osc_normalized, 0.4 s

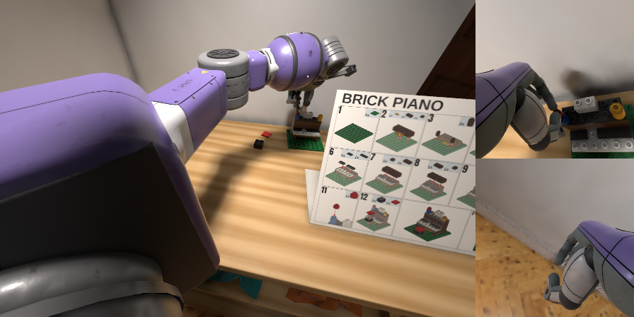R 454 -490 327, 0 0 -100, 76 -65 1, 7, tips 17 31 107, 18 63 108, 6 44 74, -10 40 66. L 664 490 104, 0 0 -100, -29 -96 0, 0, tips 18 -35 107, 19 -55 108, 7 -44 67, -10 -41 60. Base. Head 60 40. Camera 171 74 392, 38 66 -64, 87 -50 0

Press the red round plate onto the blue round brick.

[0.000, 0.000, 0.000, 0.000, 0.000, 0.000, 0.86, 0.000, 0.000, 0.000, 0.000, 0.000, 0.000, 0.000, 0.000, 0.000, 0.000, 0.000, 0.000, 0.001, -0.002, -0.050, 0.000, 0.000, 0.000, 1.00, 0.005, -0.006, -0.006, 0.000, 0.000, 0.000, 0.000, -0.006, -0.007, 0.000, 0.000, -0.007, 0.000, 0.000, 0.000, 0.000, 0.000]
